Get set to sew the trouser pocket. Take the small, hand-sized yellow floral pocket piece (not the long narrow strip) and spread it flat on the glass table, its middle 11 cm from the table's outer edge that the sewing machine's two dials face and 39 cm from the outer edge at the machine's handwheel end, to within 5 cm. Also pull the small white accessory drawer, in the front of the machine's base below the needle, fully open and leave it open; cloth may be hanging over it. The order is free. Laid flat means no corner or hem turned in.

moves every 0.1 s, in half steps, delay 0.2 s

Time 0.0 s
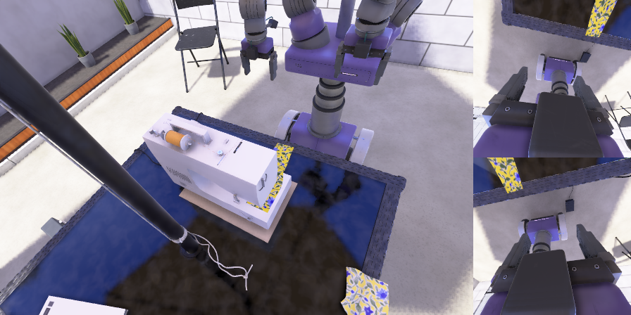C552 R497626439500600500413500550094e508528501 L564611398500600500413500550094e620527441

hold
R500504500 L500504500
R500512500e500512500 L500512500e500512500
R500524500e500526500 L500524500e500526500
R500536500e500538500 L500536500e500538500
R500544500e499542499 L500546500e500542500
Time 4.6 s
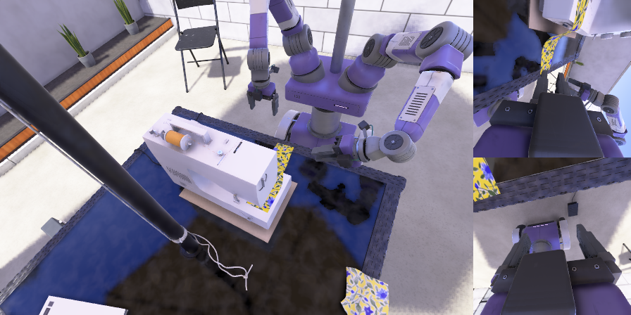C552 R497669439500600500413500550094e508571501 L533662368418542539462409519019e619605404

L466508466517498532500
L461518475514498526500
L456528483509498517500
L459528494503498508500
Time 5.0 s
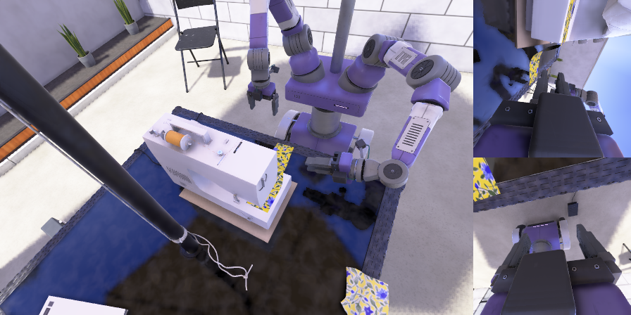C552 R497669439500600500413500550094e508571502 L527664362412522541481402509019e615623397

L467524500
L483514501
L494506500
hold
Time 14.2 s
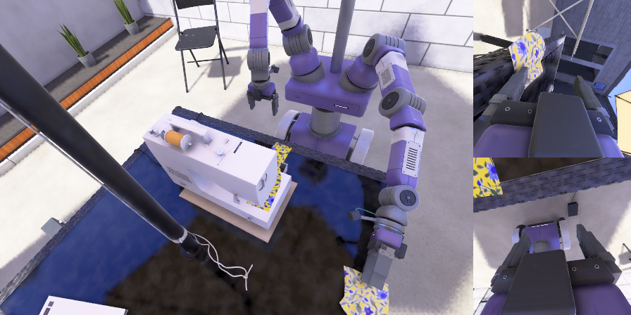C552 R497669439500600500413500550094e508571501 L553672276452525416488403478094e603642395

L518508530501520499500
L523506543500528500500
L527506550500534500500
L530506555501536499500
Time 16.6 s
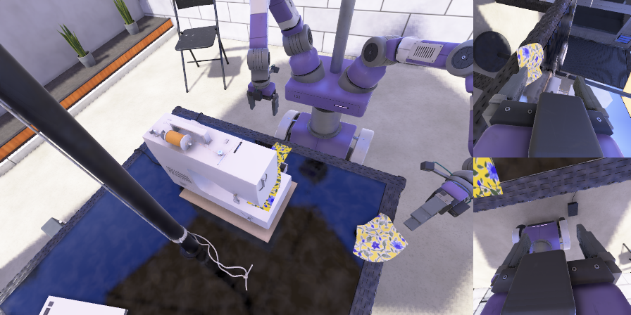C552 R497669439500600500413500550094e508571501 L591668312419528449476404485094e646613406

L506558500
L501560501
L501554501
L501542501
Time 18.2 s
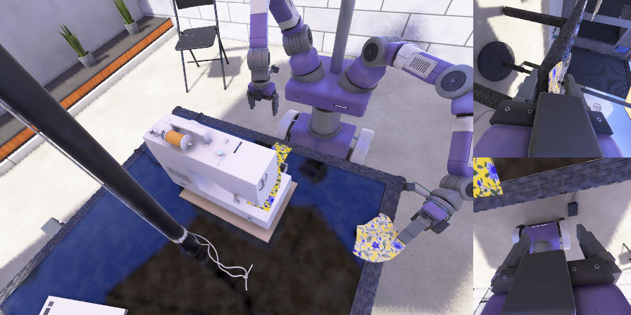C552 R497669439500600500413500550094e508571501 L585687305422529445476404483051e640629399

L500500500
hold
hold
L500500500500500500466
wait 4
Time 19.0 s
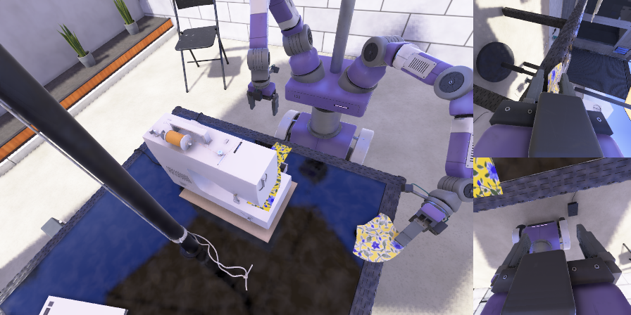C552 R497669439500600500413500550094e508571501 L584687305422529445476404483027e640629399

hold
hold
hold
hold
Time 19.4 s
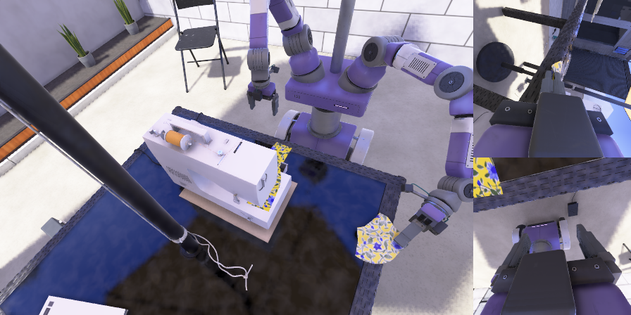C552 R497669439500600500413500550094e508571501 L584687305422529445476404483004e640629399

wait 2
L500482503
L503460506
L503438511500502500500
L499428518500504500500
L486420533500508500500
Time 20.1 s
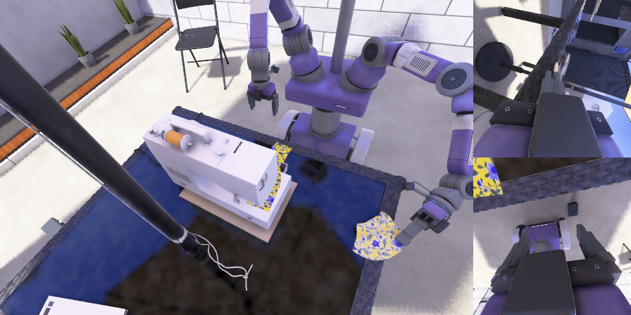C552 R497669439500600500413500550094e508571501 L585682305422529444476404483004e641623401

L472414548500510503500
L464412557500512503500
L463416558499514501500
L463420558499516501500
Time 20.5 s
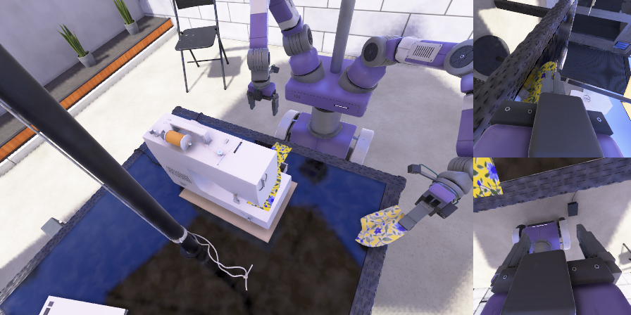C552 R497669439500600500413500550094e508571501 L581664313419528449476404485004e643607408

L465426552499514504500
L473442541500510503500
L483462528499508501500
L491482513
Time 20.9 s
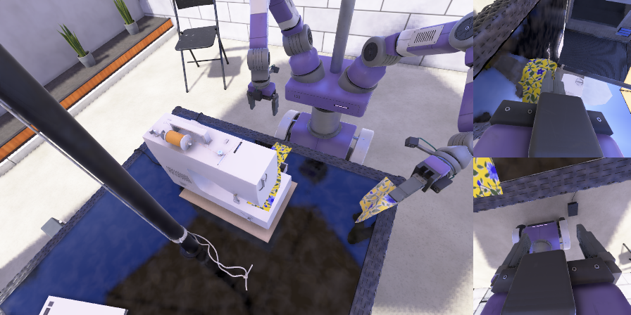C552 R497669439500600500413500550094e508571501 L573647325414526457477403488004e642596415

hold
L500500500
hold
hold
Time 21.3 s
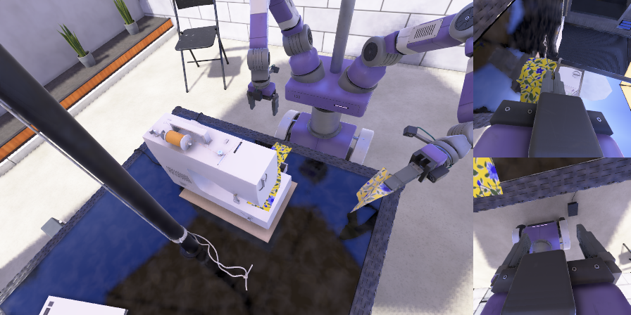C552 R497669439500600500413500550094e508571501 L571644328412526459477403489004e642594416

L501500499
hold
hold
hold
hold
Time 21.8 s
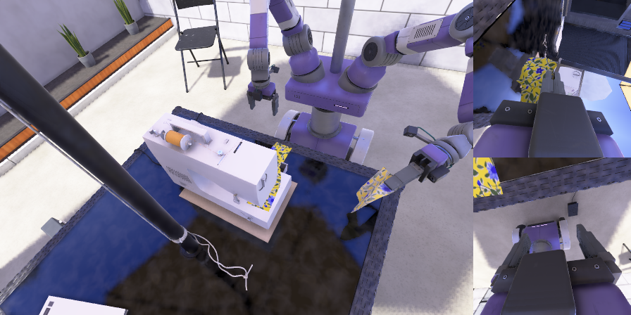C552 R497669439500600500413500550094e508571501 L572644328413526459477403489004e642594416

hold
R485498513 L489500517500504500500
R467494527 L474498536500510500500
R451490541 L458496560500518500500
R444488549 L448498577500522500500
R438486552 L441498590500526500500
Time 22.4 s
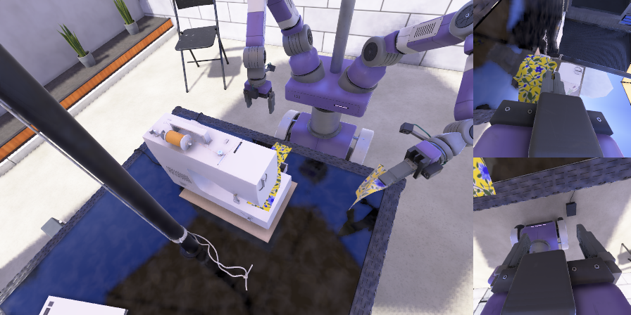C552 R491668444500600500413500550094e507570506 L567643335410526465476403491004e641592417

R437486553 L437496594500528500500
R437486553 L436498593500526500500
R437486553 L433498590500524500500
R437488553 L430498585500522500500
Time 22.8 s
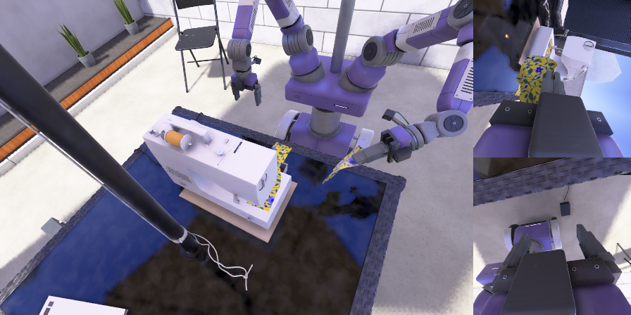C552 R477665455500600500413501550094e507570514 L553643354405526483475403496004e640588420

R437488553 L425500581500520500500
R438486552 L422502575501518501500
R438486552 L419502572501516501500
R437488553 L416502567500512500500
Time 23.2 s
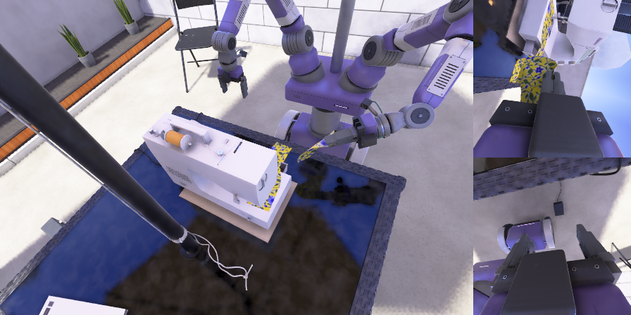C552 R464662467500600499413501550094e506570519 L537643372403525497475403499004e635587420

R440488550 L412502563499508501500
R451490541 L410504559500506503500
R464494530 L410506553501506501500
R482498516 L409506552500506500500
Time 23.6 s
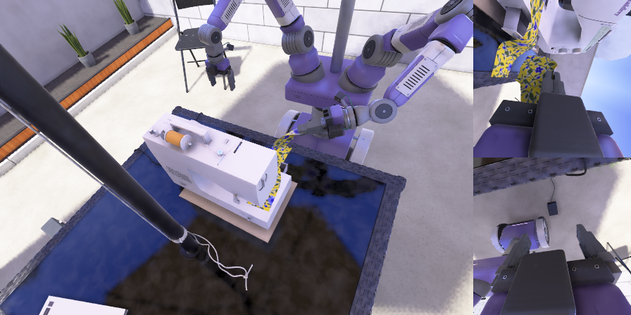C552 R451659477500600499413501550094e504571520 L518644386403524504476403501004e629589417

L407504553499504501500
L409504551500504503500
L410506550
L409508552
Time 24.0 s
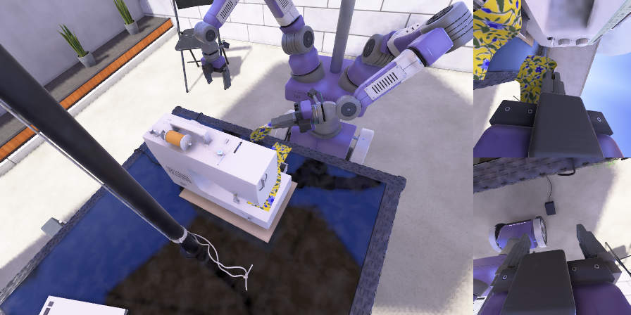C552 R449659479500600500413500550094e504571520 L498645397403523508477403502004e618594411

L409510551499502501500
L407510550
L408512549
L408512549500500500500
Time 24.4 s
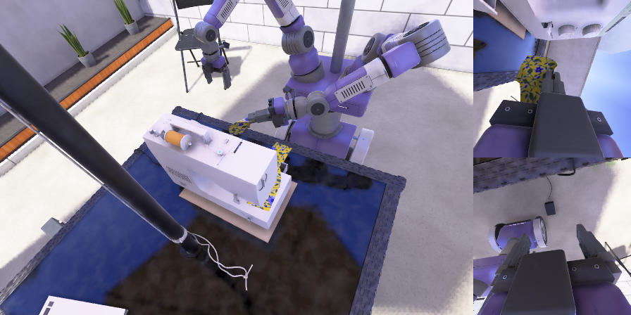C552 R449659479500600500413500550094e504571520 L478647408403522510478402502004e601600408

L407512547
L408512546
L408512546500498503500e412522536
L408512546e416530537
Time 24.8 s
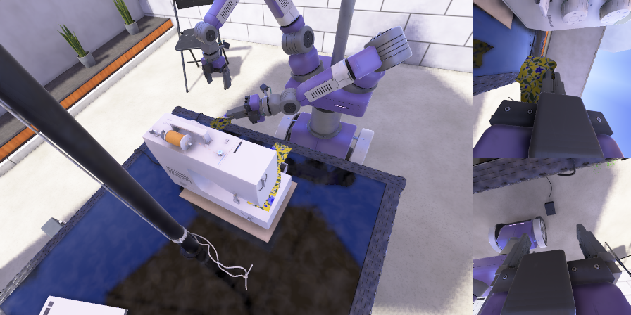C552 R449659479500600500413500550094e504571520 L458650419403522511478402502004e582602414

L414512543
L432512532
L454512517500500500500
L488518492500500497500
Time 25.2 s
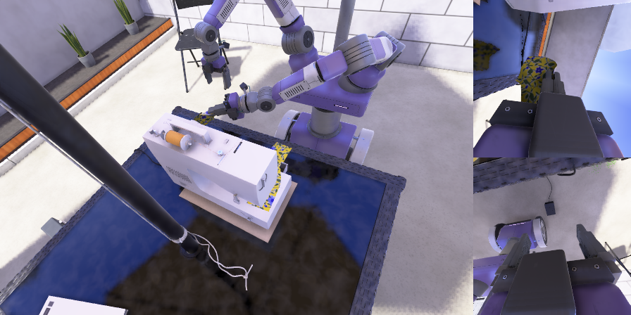C552 R449659479500600500413500550094e504571520 L440652429403521510479402502004e565609422

L517524475498500493500
L535530462498500490500
L541532459500500492500
L542532457500500492500e538514462
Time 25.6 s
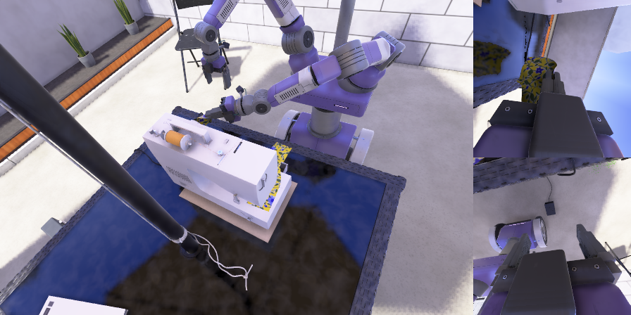C552 R449659479500600500413500550094e504571520 L441658425404526510474403503004e566612420

L542532460500500489500e538518462
L540532460498500487500e540522463
L537536463498500487500e537530463
L534538466499500486500
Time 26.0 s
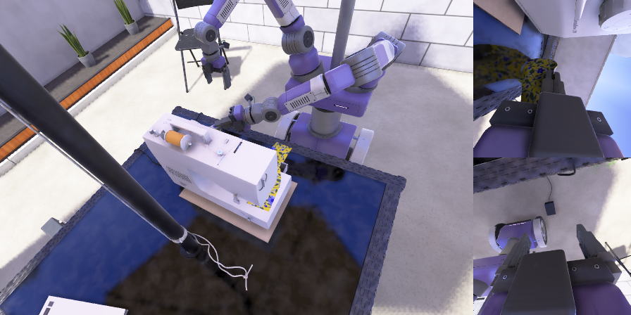C552 R449659479500600500413500550094e504571520 L451666415407534509466406504004e574615412

L533538470498500485500
R500500500 L530536471498500485500
L529536475499500483500
L527538474498500482500
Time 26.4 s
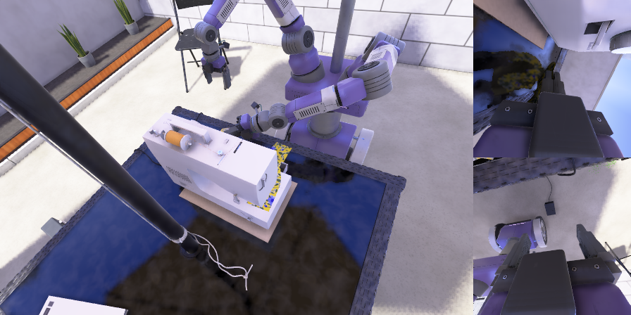C552 R449659479500600500413500550094e504571520 L458674408411545509455411504004e581623405

L525538476498500482500
L522534479498500485500
L518526481498500487500
L511516488
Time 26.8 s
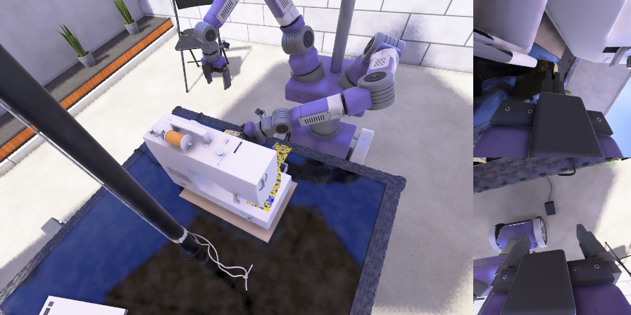C552 R449659479500600500413500550094e504571520 L463680404417555508446416505004e584629402

L503506497500500497500
L500500500
hold
hold
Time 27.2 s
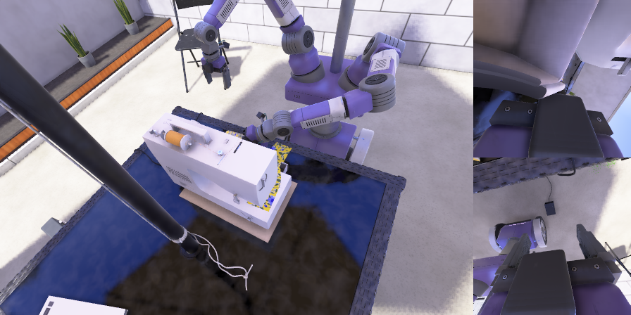C552 R449659479500600500413500550094e504571520 L464682403419557508443418506004e585630402

hold
L500500500500500500511
hold
hold
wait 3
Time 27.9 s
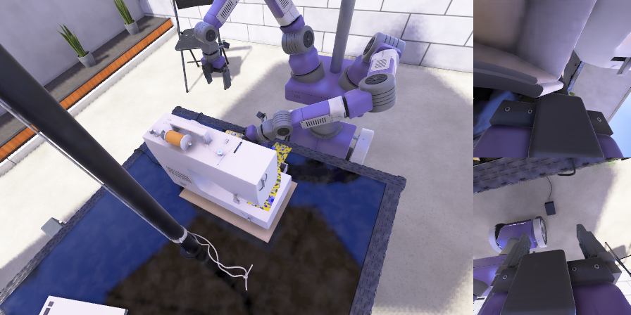C552 R449659479500600500413500550094e504571520 L464682403419557508443418506015e585630402

L515498498
L532496497
L547492497
L552486502500502500500
L554466512500504500500
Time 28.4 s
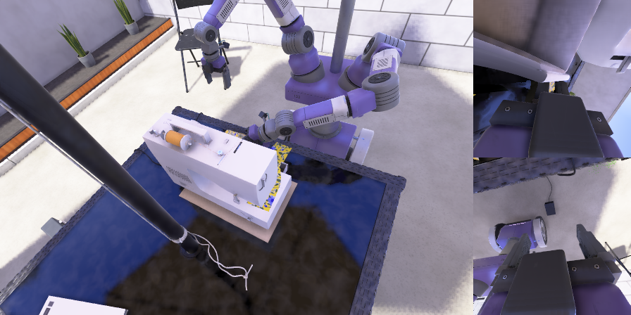C552 R449659479500600500413500550094e504571520 L469682402418557508443418506015e590627400

L553446525500506500500
L552434535500506500500e554442506
L551428539500508500500e554446509
L547430538501508499500
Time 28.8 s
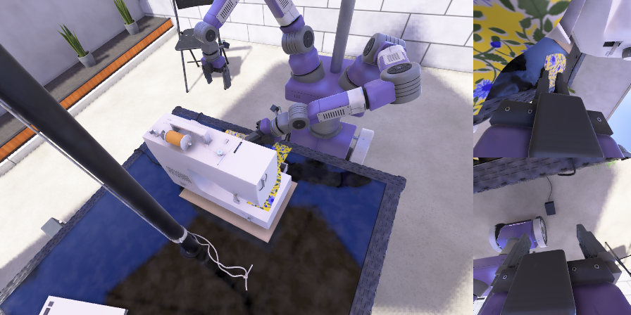C552 R449659479500600500413500550094e504571520 L481673406419557510443418508015e602616400

L542438534501506499500
L532454524500506500500
L520468516
L509484508
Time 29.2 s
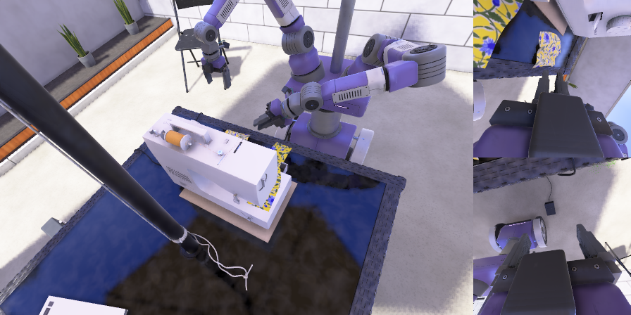C552 R449659479500600500413500550094e504571520 L491659413419558514443418510015e612609402

hold
hold
hold
hold
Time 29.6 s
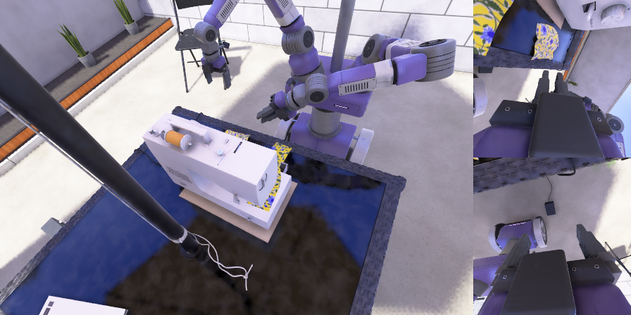C552 R449659479500600500413500550094e504571520 L492656415420558515444418511015e613608402

hold
hold
hold
hold
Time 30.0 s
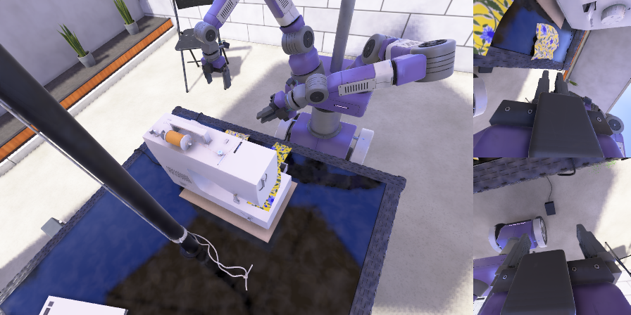C552 R449659479500600500413500550094e504571520 L492656415420557515444418511015e613608402

hold
hold
hold
hold
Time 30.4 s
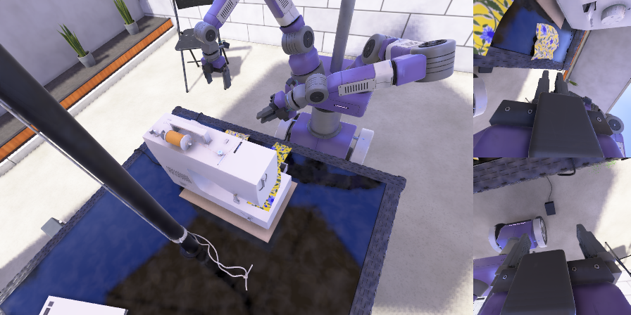C552 R449659479500600500413500550094e504571520 L492656415420557515444418511015e613608402

done
